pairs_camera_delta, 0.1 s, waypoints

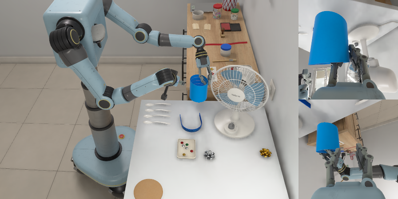R 146 -93 1559, 33 4 94, -89 -32 32, 46. L 311 -83 1609, 19 98 -2, 98 -19 -5, 3. Camera 1180, -7 -75 -66

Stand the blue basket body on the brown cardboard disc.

R: position x=+21 y=-40 z=+0 rotation rx=-0.2 ry=-1.9 rz=-4.1 | L: position x=+11 y=-9 z=+4 rotation rx=-0.3 ry=-0.1 rz=+0.1 grip=-3
